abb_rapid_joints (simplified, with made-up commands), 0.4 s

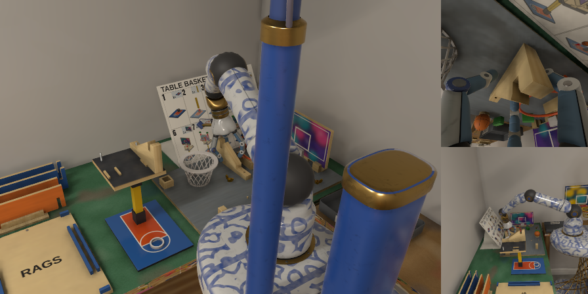R joints 7 63 -17 67 5 61 66, 577 -196 857, -20 -13 -97, 9 -99 11, 62, tips 0 -39 146, 34 20 146, -33 20 146. Torso joints 584. Base. Camera -461 493 1657, 72 -45 -53, -52 -85 1
MoveAbsJ [7.1,62.6,-16.6,66.8,5.0,60.8,66.3], v10, fine, tool0;
g_MoveTo 62.1;
Set_thumb [0.0,-39.2,146.5];
Set_index [34.1,19.9,146.2];
Set_middle [-33.2,19.5,146.5];
Set_torso [584.1];
Set_base [0.0,0.0,0.0];

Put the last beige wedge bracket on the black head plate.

MoveAbsJ [7.2,62.8,-16.6,67.0,5.0,60.4,66.2], v10, fine, tool0;
g_MoveTo 55.5;
Set_thumb [0.0,-34.2,146.5];
Set_index [29.6,17.4,146.2];
Set_middle [-28.7,16.5,146.5];
Set_base [0.2,0.1,0.0];
